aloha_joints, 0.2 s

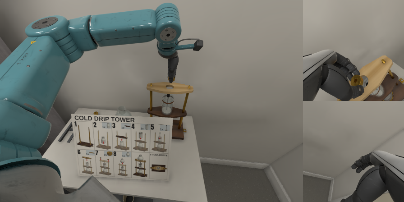R joints 103 60 -78 63 83 -70 3, 611 -490 397, 0 0 -100, 100 -1 0, 86, tips 15 -4 124, 24 97 126, 6 97 125. L joints 113 44 -93 101 73 -87 81, 554 218 381, -7 -10 -99, -91 -39 11, 20, tips 15 -30 124, 24 -66 125, 6 -65 125. Torso joints 310. Base. Head 33 42. Camera 138 45 653, 62 40 -67, 54 -84 0
[1.972, 0.764, -1.631, 1.759, 1.271, -1.513, 1.417, 0.21, 0.015, -0.030, 0.124, 0.024, -0.066, 0.125, 0.006, -0.065, 0.125, 1.797, 1.045, -1.353, 1.098, 1.441, -1.222, 0.050, 0.89, 0.015, -0.004, 0.124, 0.024, 0.097, 0.126, 0.006, 0.097, 0.125, 0.310, 0.000, 0.000, 0.000, 0.574, 0.733]

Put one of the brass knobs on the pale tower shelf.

[1.936, 0.652, -1.603, 1.604, 1.285, -1.421, 1.234, 0.06, 0.016, -0.043, 0.120, 0.023, -0.059, 0.123, 0.006, -0.060, 0.123, 1.797, 1.045, -1.353, 1.097, 1.443, -1.222, 0.049, 0.90, 0.015, -0.004, 0.124, 0.024, 0.098, 0.125, 0.006, 0.097, 0.125, 0.310, 0.000, 0.000, 0.000, 0.572, 0.733]
